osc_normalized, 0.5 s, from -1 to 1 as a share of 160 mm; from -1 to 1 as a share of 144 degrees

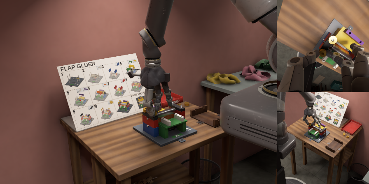R 535 35 124, 0 0 -100, 42 -91 0, 19, tips 0 -22 175, 30 95 176, 0 20 177, -30 100 174. Base. Camera -238 735 547, 74 -60 -32, -64 -77 -4

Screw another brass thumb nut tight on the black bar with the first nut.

[0.000, -0.003, 0.001, -0.001, 0.001, -0.427, 0.94, 0.000, 0.000, 0.000, 0.000, 0.000, 0.000, 0.000, 0.000, 0.000, 0.000, 0.000, 0.000, 0.000, 0.000, 0.000]
